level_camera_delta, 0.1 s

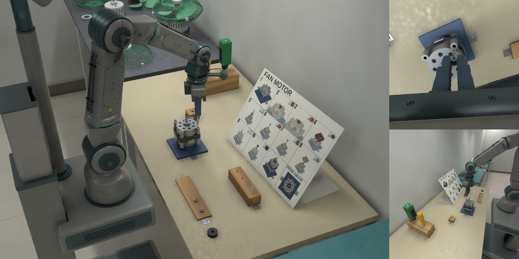R 3 939 1397, 0 100 0, 7 0 -100, 8. Base. Camera 1112, -1 59 81, 100 1 0

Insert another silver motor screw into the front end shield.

R501510500499500500492 B500500500
